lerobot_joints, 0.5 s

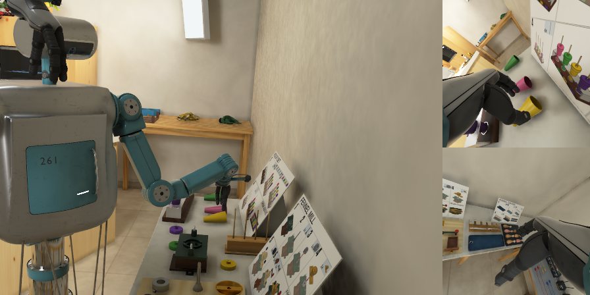R joints 122 32 -60 90 82 -115 54, 438 -177 611, 0 0 -100, 100 0 0, 96, tips 15 -12 123, 21 106 124, 4 106 125. L joints 20 11 71 96 -48 -96 61, 122 656 76, -1 0 -100, 83 -56 -1, 50, tips 15 -14 124, 21 -79 125, 4 -80 125. Torso joints 429. Base. Camera 1221 -502 662, -68 70 -21, 70 71 7
{"right_j1.pos": 121.5, "right_j2.pos": 32.4, "right_j3.pos": -60.1, "right_j4.pos": 90.0, "right_j5.pos": 82.4, "right_j6.pos": -115.3, "right_j7.pos": 54.1, "right_grip.pos": 100, "right_thumb_x.pos": 15.0, "right_thumb_y.pos": -12.0, "right_thumb_z.pos": 123.1, "right_index_x.pos": 21.2, "right_index_y.pos": 105.6, "right_index_z.pos": 124.3, "right_middle_x.pos": 4.0, "right_middle_y.pos": 106.3, "right_middle_z.pos": 125.3, "left_j1.pos": 19.6, "left_j2.pos": 10.9, "left_j3.pos": 71.3, "left_j4.pos": 96.4, "left_j5.pos": -48.3, "left_j6.pos": -95.5, "left_j7.pos": 61.2, "left_grip.pos": 52, "left_thumb_x.pos": 15.3, "left_thumb_y.pos": -14.3, "left_thumb_z.pos": 124.3, "left_index_x.pos": 21.0, "left_index_y.pos": -79.2, "left_index_z.pos": 125.4, "left_middle_x.pos": 3.6, "left_middle_y.pos": -79.7, "left_middle_z.pos": 125.4, "t1.pos": 429.1, "forward.pos": 0.0, "left.pos": 0.0, "turn_left.pos": 0.0}

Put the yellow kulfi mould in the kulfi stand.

{"right_j1.pos": 121.5, "right_j2.pos": 32.4, "right_j3.pos": -60.1, "right_j4.pos": 90.0, "right_j5.pos": 82.4, "right_j6.pos": -115.3, "right_j7.pos": 54.1, "right_grip.pos": 100, "right_thumb_x.pos": 15.0, "right_thumb_y.pos": -12.0, "right_thumb_z.pos": 123.1, "right_index_x.pos": 21.2, "right_index_y.pos": 105.6, "right_index_z.pos": 124.3, "right_middle_x.pos": 4.0, "right_middle_y.pos": 106.3, "right_middle_z.pos": 125.3, "left_j1.pos": 18.7, "left_j2.pos": 9.8, "left_j3.pos": 72.4, "left_j4.pos": 91.6, "left_j5.pos": -47.5, "left_j6.pos": -91.1, "left_j7.pos": 64.8, "left_grip.pos": 52, "left_thumb_x.pos": 15.5, "left_thumb_y.pos": -14.3, "left_thumb_z.pos": 124.3, "left_index_x.pos": 21.0, "left_index_y.pos": -79.1, "left_index_z.pos": 125.4, "left_middle_x.pos": 3.6, "left_middle_y.pos": -79.7, "left_middle_z.pos": 125.4, "t1.pos": 429.1, "forward.pos": -0.1, "left.pos": 0.1, "turn_left.pos": 0.0}
